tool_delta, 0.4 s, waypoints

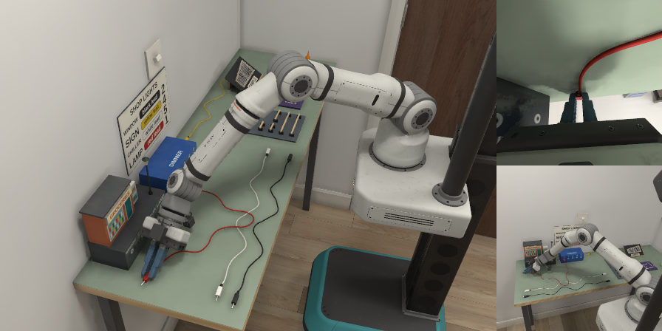R -226 954 753, -35 64 -69, 89 0 -46, 10. Camera 971, 1 64 77, 100 -1 0

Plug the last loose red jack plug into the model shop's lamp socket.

R485500474514500511490
